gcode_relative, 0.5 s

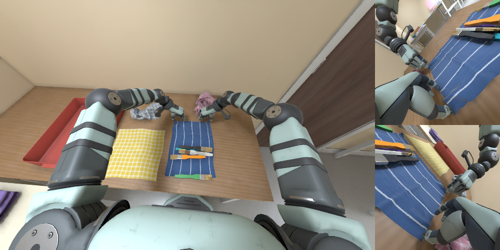R 591 -60 29, -3 0 -100, -1 100 0, 26, tips 12 12 105, 13 66 106, 5 36 63, -8 34 55. L 583 101 29, -4 0 -100, -8 100 0, 26, tips 13 -13 105, 12 -66 105, 5 -37 62, -8 -34 56. Base. Head 5 55. Camera 129 7 640, 57 5 -82, 9 -100 0

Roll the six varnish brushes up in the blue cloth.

T1 G91 G1 X-13.0 Y-23.6 Z32.4 A0.1 B-1.7 C0.0 S26.3
T2 G91 G1 X-10.4 Y19.8 Z31.9 A0.0 B-1.9 C-1.6 S26.3
